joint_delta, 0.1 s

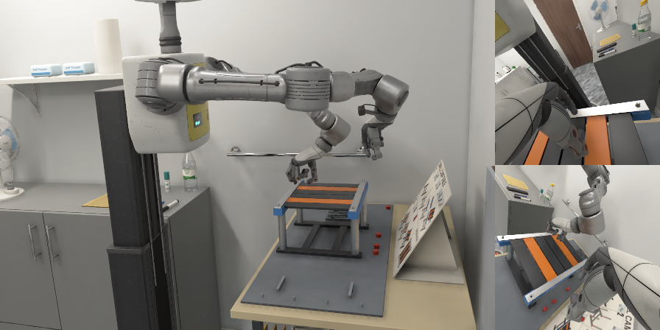R joints 83 27 -73 80 114 -61 -49, 634 89 336, -1 0 -100, -32 95 0, 17, tips 16 28 122, 17 74 124, 7 47 80, -11 43 71. L joints 51 64 -69 118 109 -90 -98, 399 285 201, -10 10 -99, 94 32 -6, 20, tips 16 -26 122, 18 -76 124, 7 -48 77, -11 -44 70. Torso joints 905. Base. Camera 578 -1435 687, -21 95 -23, 98 20 -6

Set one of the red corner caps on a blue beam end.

R511442517410513455435499t500500500i500500499m500499500r500500500 L481537530437536556547499t500500500i500500500m500501502r500500500 T501 B500500500
